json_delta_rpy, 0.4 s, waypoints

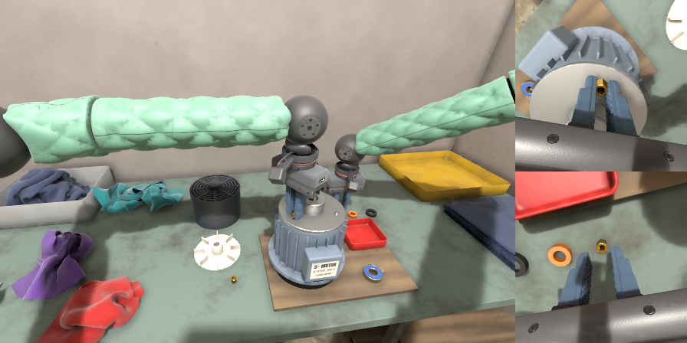R 668 -524 49, 0 0 -100, 22 97 0, 23. L 526 -270 211, 0 0 -100, 93 36 0, 12. Camera 148 -39 567, 81 -31 -50, -36 -93 0

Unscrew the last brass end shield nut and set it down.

{"right": {"position": {"x": -0.1, "y": 0.0, "z": 0.2}, "rotation": {"roll": 0.0, "pitch": -0.1, "yaw": 0.0}}, "left": {"position": {"x": 0.4, "y": 0.0, "z": 0.6}, "rotation": {"roll": 0.1, "pitch": 0.0, "yaw": 51.0}, "grip": 0.00}}
